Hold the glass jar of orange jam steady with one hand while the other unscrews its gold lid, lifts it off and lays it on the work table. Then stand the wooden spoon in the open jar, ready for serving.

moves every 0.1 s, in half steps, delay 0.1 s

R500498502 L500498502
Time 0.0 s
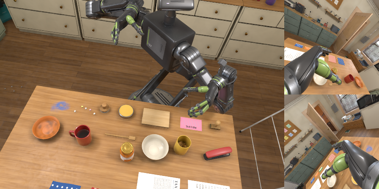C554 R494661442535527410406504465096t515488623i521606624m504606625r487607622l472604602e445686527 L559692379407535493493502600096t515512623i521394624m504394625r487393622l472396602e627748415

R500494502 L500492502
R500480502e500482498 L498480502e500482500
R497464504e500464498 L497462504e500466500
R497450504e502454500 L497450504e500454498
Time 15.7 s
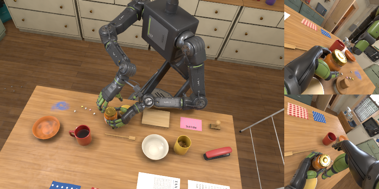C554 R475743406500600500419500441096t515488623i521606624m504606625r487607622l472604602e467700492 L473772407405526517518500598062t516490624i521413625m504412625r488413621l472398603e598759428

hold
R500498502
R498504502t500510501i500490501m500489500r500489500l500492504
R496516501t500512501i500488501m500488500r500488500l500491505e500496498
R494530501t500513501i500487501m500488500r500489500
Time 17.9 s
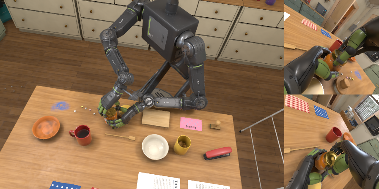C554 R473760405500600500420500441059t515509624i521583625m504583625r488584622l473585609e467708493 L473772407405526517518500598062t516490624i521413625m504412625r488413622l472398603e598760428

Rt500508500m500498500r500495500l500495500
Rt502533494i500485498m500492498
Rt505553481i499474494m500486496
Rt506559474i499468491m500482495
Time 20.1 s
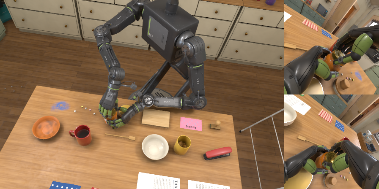C554 R474760405500600499465499406042t529521623i523575625m502580625r487575622l473575609e458708502 L473772407405526515516500599062t515490624i521413625m504412625r488413621l472398603e597760429

R488502513502460502500t486541478i498482494r503486497 Lt507440475m500520497r500509500
R482502512502470500500t499526484i499482493m499480495r500492498l500489500
R481502509502486500500t500522487i499479492r499493498l500488500
Ri500475489m499484496r499494499l500490500
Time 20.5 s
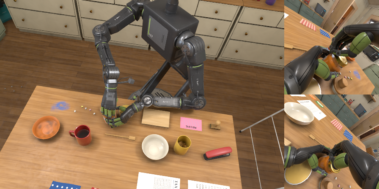C554 R476759405501600499494499400000t521555612i520561622m505566622r489571621l473573609e456709504 L472772409405526517518502598063t514491624i522414626m505412625r489412621l472398603e596760428

Rt501519487i502472487m500483494l500494500
Rt500520486i497471487m500482494r500495499l500495500
R487504510t500517488i498473488m500484494l500497500
R493504505t498502500i500483494m500491497r500497500l500502500e503494496
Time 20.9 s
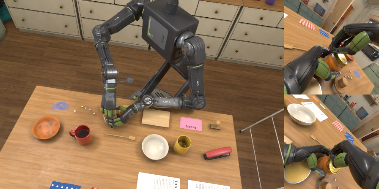C554 R476759405501600499497499400000t521558613i521562624m505564624r488568620l472561610e456709504 L472772409405526518519502598063t514491624i523414626m505412625r489412621l472398603e597760428

R502500500t495480509i499498499m500499500r500499501l500504500
R504494497t494471511i500504501m499503501l500508500 L511508491504496499500
R503484496t494472510m499503501
R498476502t492472508m499503501
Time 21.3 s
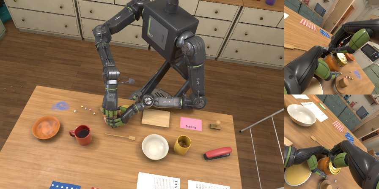C554 R477759404500600499497499400000t521554616i521561625m505563625r488567621l472564610e458707502 L473772408405526517518502598063t515491624i522414626m505412625r489412621l472398603e597760429

R489470507500508500500t491469503i500509500m500508500r500507500l500508500
R485466510500522500500t490458499i500520500m500519500r500515501l499519500 Lt503440475
R485464510500536502500t490455493i500525499m501523500r500522501l499523498
R493468509500542500500t500483498i500519500m500519500r500518500l501517497
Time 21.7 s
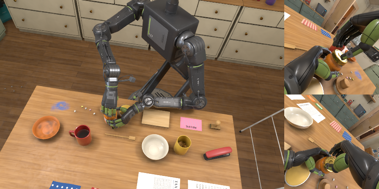C554 R477754403500600500492500400036t517519625i521570626m504570625r488570621l472573610e457704502 L473773407405526516517501599062t518490624i521414625m504413625r488413621l472398603e598760429

R493472507500544500500t503503501r500512499e505472491 L504502501
R493478505500542500500t504512503e510478487
R493484505500538500500t502508502m500501500e512488487
R493486505500532500500 Lt502440475
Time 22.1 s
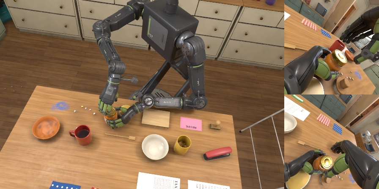C554 R475747405500600500458500409080t514498624i521593626m504592625r488592622l473594607e458699500 L473773407405526517517501598062t516490624i521414625m504413625r488413621l472398603e598760428

R495488505500526502500
R497490506500522502500
R497494506500514500500
R499496504500506500500 Lt501440475
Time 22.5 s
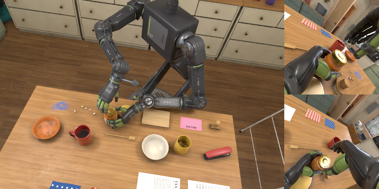C554 R473745405500600499441500419077t515501625i521593626m504592625r488593621l473594607e460698498 L473773407405526517517500598062t516490624i521414625m504412625r488413621l472398603e598760429

R500498502
hold
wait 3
R501496504
Lt500440475
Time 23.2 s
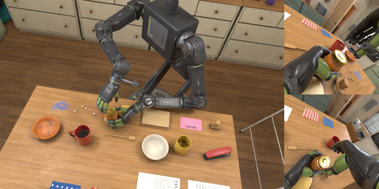C554 R473745405500600500438500422077t515501625i521593626m504592625r488593621l473594607e461698497 L473772407405526517517500599062t515490624i521414625m504412625r488413621l472398603e598760428

hold
hold
R499506504500508500500i500501500r500497500l500498501
R499516504500516500500t500515500i500493500m500496499
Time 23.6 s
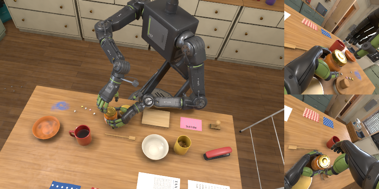C554 R473745406500600500438500422077t515501625i521593626m504592625r488593621l473594607e461697497 L473772407405526517517500599062t515490624i521414625m504412625r488413621l472398603e598760428

R497526504500522500500t500503500i500497500m500497500
R497532504500526500500i500500499m500499500
R499538504500524500500i500501499m500500501
R499540504500520500500 Lt499440475i500535493r502509499
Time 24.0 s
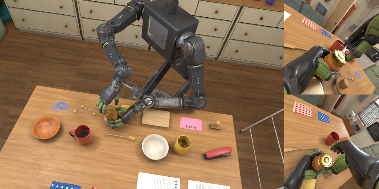C554 R473751406500600500425500434070t515505625i521590625m504590625r488590621l473592608e463700495 L473772407405526517517500599062t515490624i521414625m504412625r488413621l472398603e598760428

R497532504500512500500i500499500m500499500
R499524504
R500516502e502502498
R500512502500502500500
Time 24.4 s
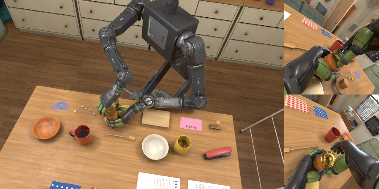C554 R473758406500600500420500440070t515504625i521589625m504589625r488590621l473592608e466705494 L473772408405525517517499599062t514490624i523414626m505412625r489412621l472398603e598760428

R500506502
hold
hold
Rt500503500i500494501m500495500r500495500l500494501
hold
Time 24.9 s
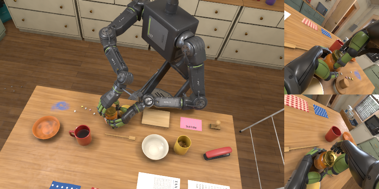C554 R473760406500600500419501441070t515504625i521589625m504589625r488590621l473592608e466705494 L473772408405525517517499599062t514490624i523414626m505412625r489412621l472398603e598760428

Rt500503500i500495500m500495500r500495500l500494500
Rt500503500i500497500m500495500r500495500l500496500
Rt500503500i500496500m500495500r500495500l500495500
Rt500503500i500495500m500495500r500495500l500495500
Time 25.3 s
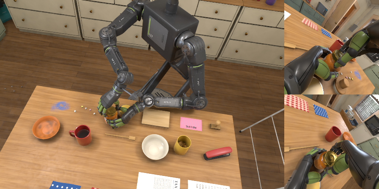C554 R473760406500600500419501441061t515507625i521583626m504583625r488584621l473584609e466705494 L473772408405525517517499599062t514490624i523414626m505412625r489412621l472398603e598760428

Rt500504500m500495500r500495500l500495500
Rt500510499i500495499m500497499r500495500
Rt502534493i499483497m500492498
Rt505554481i499472493m501485496
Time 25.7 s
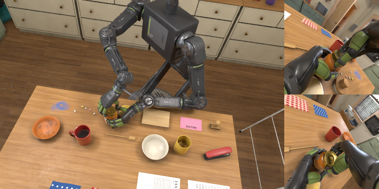C554 R472760406500600500419500441056t515509625i521580626m504579626r488577622l473578609e466705494 L473772408405525517517499599062t513490624i523414626m505412625r489412621l472398603e598760428

Rt506558476i499468491m501483495
R500496502t507558474i499464489m501478494r500497500l500497500
Ri499463489r500496500l500496500
hold
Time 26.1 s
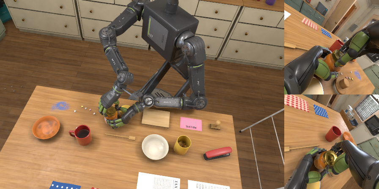C554 R473760407500600500419501441052t515513624i521581625m504580625r488574622l473576609e466705494 L473772408405525517517499599062t514490624i523414626m505412625r489412621l472398603e598760428

Rl500498500
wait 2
Rt503532493i498480497m500488498
Rt499500500i500499500m500499500
Rt500498500i500502500m500502500r500502500l500503500
Rt500497500i501504500m500504500r500505500l500505500
Rt500492499i500508500m500508500r500512500l500511500
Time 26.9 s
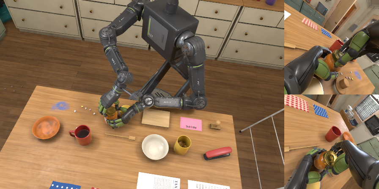C554 R473760406500600500419501441056t515510625i522582626m504581626r488572622l473574609e466705494 L473772408405525517517499599062t514490624i523414626m505412625r489412621l472398603e598760428

Rt500495500i499506500m500506500
Rt500499500i499500500m500500499l500507500
R502494502t500504500i499495499m500496499
R502492502t500506500i499496500m500495500r500495500l500496500
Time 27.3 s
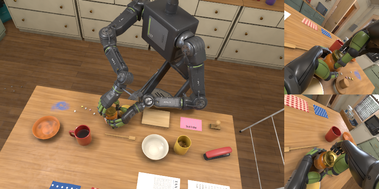C554 R473760406500600500419500441068t515505624i522588626m504587626r488583622l472585609e466705494 L473772408405525517517499599062t514490624i523414626m505412625r489412621l472398603e598760428

Rt500506500i500495500m500495500l500496500
Rt500506500i500495500m500495500r500495500l500496500
Rt501500500i500495500m500495500r500495500l500496500
Rt501510500i500495500m500497500r500498500l500497500
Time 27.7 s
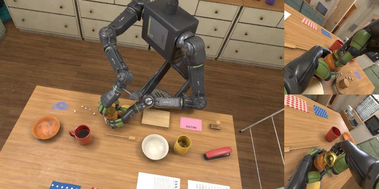C554 R473759406500600500419500441057t515510624i521581625m504581625r488578622l472580609e466704494 L473772408405525517517499599062t513490624i523414626m505412625r489412621l472398603e598760428

Rt503535493i499484498m500492498
Rt505555480i499473494m501486496
Rt506559475i499468492m501483495
Rt507558473i499465490m501479494r500498500l500497500
R498498502i499464489r500496500
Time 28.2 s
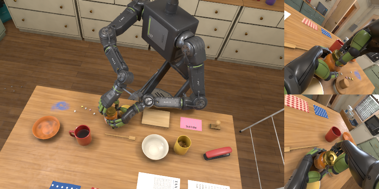C554 R473759406500600500419501441052t515514624i521582626m504581625r488577622l472579609e466704494 L473772407405525517517499599062t514490624i523414626m505412625r489412621l472398603e598760428

R497498504498490502500r500497500l500497500 Li498535493m501520496r500509499
R499498504500476500500
R501498506500466500500
R503498506500460500500
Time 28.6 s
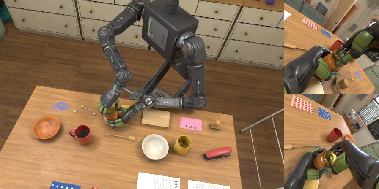C554 R473759407500600500427501432052t519515624i521583625m503581625r488574622l472575609e464705495 L473772407405525517517499599062t514490624i522414625m505412625r488412621l472398603e598760428

R505498505500460500500t500555474i500461489
R505498505500460500500
R505498505498466498500t493554475i500459489
Rt489553475
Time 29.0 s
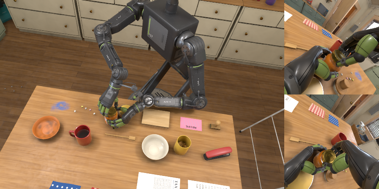C554 R473759408499600500447499415049t530517624i520584625m502579625r488574622l472575609e459705500 L474772407405526515515499599062t514490624i522415625m505412624r488412621l472398603e598760428

hold
Rt486553474i504458488m504480494
hold
R506498503502484498500e495494505
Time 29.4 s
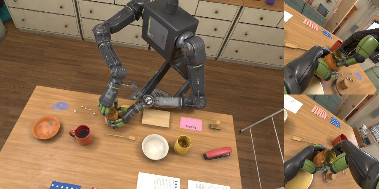C554 R473759408500600499450499414049t529518624i519584625m501579625r488573622l472575609e458705501 L474772407404526514515499599062t514490624i522415625m505412624r488412621l472398603e598760429

R506498503502468498500t487554474i501458488
R503500504500466500500
R503498506500478500500t487553474i496460489m504479494
hold
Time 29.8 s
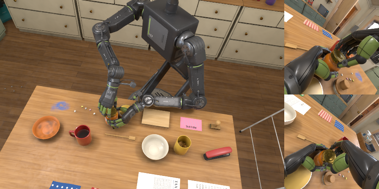C554 R473759407499600499462499408049t527518624i526584625m501579625r488573622l472575609e456705503 L474772407404526514514500599061t514489624i522415625m506412625r488411620l472398603e597760429

hold
Ri497459489m506478493
R501500506502484498500
R501500506502470498500 Lt500442476r502511500
R501500506500468500500
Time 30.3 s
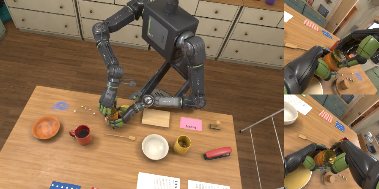C554 R473759407499600499464499407049t526518624i524585625m500580625r488573622l472575609e456705503 L474772407404526513514500599060t514489624i522415625m506412625r488411620l472398603e597761430

R503500506500478500500
hold
hold
R503500506502476498500
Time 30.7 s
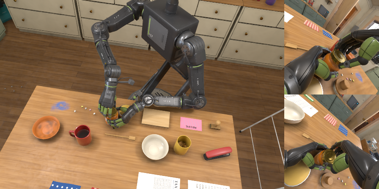C554 R473759407500600499476499403050t526518624i524585625m501580625r488573622l472575609e455705505 L474772407404526513513500599060t514489624i522415625m506413624r489411620l472398603e597761430

R503500508502460498500
R501500508502454498500
R503500508502456500500e495498507
R501500508502470500500i496460489
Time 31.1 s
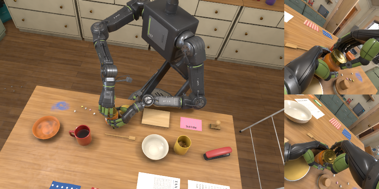C554 R473759407500600499494499400050t522518624i525585625m501581625r488573622l472575609e454706506 L473772407404526513514500599060t514489624i523415625m506413625r489411620l472398603e597761430

Rt502552476i494463490r500491498
Rt509551477i493466491r500490498
Rt514551478i492467491
R491498509504496501500t517551478
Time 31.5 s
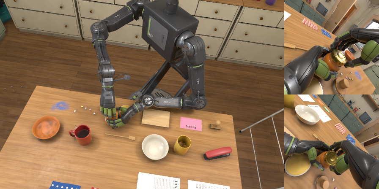C554 R474759407501600498508498400048t499519622i529579625m506585625r487577622l472575609e453706506 L473772408405526516517499599060t513489624i523415625m506412625r489411620l472398603e597760428

R491500505504478503500t519551477
R492500501506456503500t519552477i491467491
R494500503506440503500t518553476i491466490r501491498
R495502505504432501500e528502470
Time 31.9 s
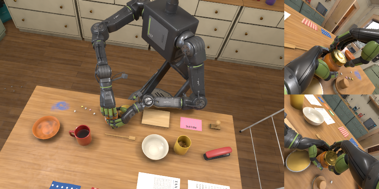C554 R474759407500600499525499403050t505518623i528581625m506584625r486574622l472575609e455707505 L473772408405526517517499599060t513489624i523415625m506412625r489410620l472398603e597760428

R495500505502436500500t515554475i493463489r501494499
R495500505502444500500t511546482i495469492m501479495r501497499
R497502506502464500500t502519497i498488499m501492499r500499500
R499502506t496500499i501500500m501501500r500502500l500501500
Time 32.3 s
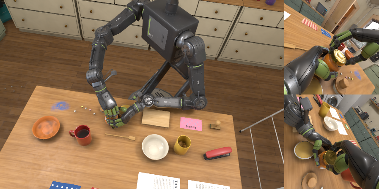C554 R473759407500600499566499425051t513517624i525583626m503583625r486571621l472575609e462708498 L473772408405526517517500599060t513489624i523415625m506412625r489410620l472398603e598760428

Rt496497499i500502500m501504500r500504500l500503500
Rt497496499i500504500m501505500r500506500l500506500
Rt501483499i498512500m501513500r501514501l500512500 Lt503442476m499520497
Rt504487501i495512500m501513500r501517500
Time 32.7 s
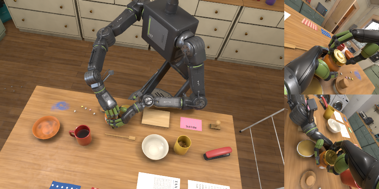C554 R473759408500600499570499429057t510515623i527586626m503587625r486574621l472577609e463708497 L473772408405526517517500599060t513489624i523415625m506412625r489410620l472398603e598760428

Rt505493501i495507500m501508500r501512499
Rt504501501i496496500m500497500r501504499l500503499
Ri499492500m500491500r500499500l500503499
Rt501502500m499491500
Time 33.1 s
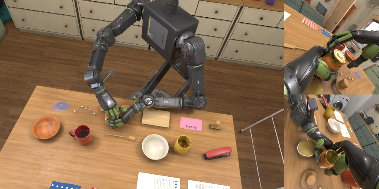C554 R473759408500600500570500429081t513502624i522597626m505599625r487591621l472588609e463708497 L473772408405526517517499599060t513489624i523415625m506412625r489411620l472398603e598760428

Ri500497500
hold
Ri499498500
R500496502500504500500m500499500
R500498502500524500500
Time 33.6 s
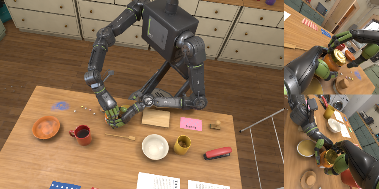C554 R473759408500600500570500429071t515505624i521590626m504590625r487589622l472591608e463708497 L473772408405526517517499599060t513489624i523415625m506413625r489411620l472398603e598760428

R500498502500550500500e461492537
R502498502500564500500i500498499
R502496502498570500500
R502498502498572500500
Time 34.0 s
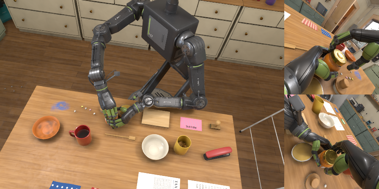C554 R473759407500600500544500410070t515505624i521589625m504589625r487589622l472591608e457706502 L473772408405526517517500599060t513489624i523415625m506413625r489411620l472398603e598759428

R502498500500572500500e495502505
R502496498500574500500i500499501e509528495
R500496498498582500500
R498496500498590500500
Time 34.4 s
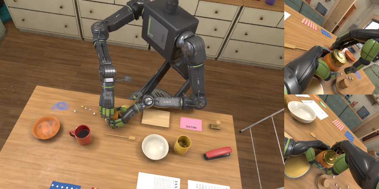C554 R473759407500600500491500400069t515505624i521588625m504589625r487589622l472591608e455706505 L473772408405526517517500599060t513489624i523415625m506413625r489411620l472398603e598759428

R498496498500592502500i500501500
R498496498500592502500i500501500
R498496500500584502500 Lt504442476m499520496r500511500
R500496502500572500500t500504500i500497500m500496500r500496500l500497501e555494455
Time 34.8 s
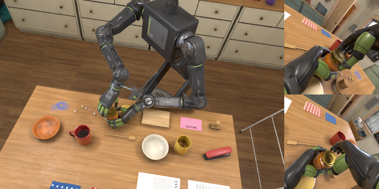C554 R473759406500600500431500428070t515505624i521588625m504589625r487589622l472591608e462706497 L473772407405526517517499599060t513489624i523415625m506413625r489411620l472398603e598759428

R500498502500544500500t500506500i500496500m500495500r500495500l500493501
Ri500496500m500495500r500495500
R499498504502504500500t501500500i500495500m500495500r500495500l500496500
Rt501500500i500495500m500495500r500495500l500497500
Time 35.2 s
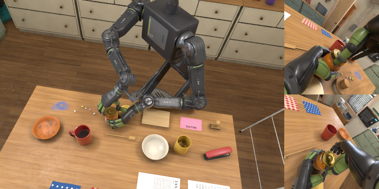C554 R473759406500600499410500456062t514508624i521585625m504585625r487585622l472585610e470706491 L473772407405526517517500599060t514489624i523415625m505413625r489411621l472398603e598760428

Ri500495500m500495500r500495500l500496500
Ri500495500m500495500r500495500l500496500
Ri500495500m500495500r500495500l500496500
Ri500500499m500495500r500495500l500496500
